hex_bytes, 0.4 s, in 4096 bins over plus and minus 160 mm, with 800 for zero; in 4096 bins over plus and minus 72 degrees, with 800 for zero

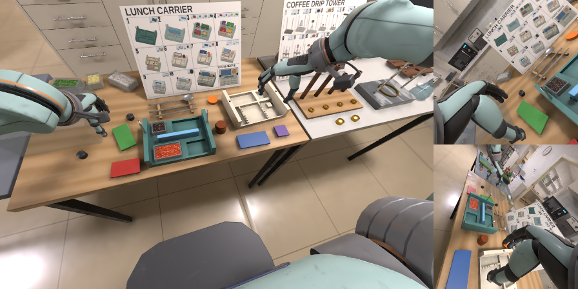R 172 295 331, 0 100 0, -90 0 44, 56, tips 12 5 105, 18 73 106, 3 73 105. L -278 357 269, -1 100 5, 28 5 -96, 63, tips 12 -2 104, 18 -77 106, 3 -77 105. Base. Camera 508, 5 86 50, 100 -6 0

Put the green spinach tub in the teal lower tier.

8038027FE8008008004FE8008008008008008008008008006867567F37F37FE7F737C80C7FC800800800800800800800800800800
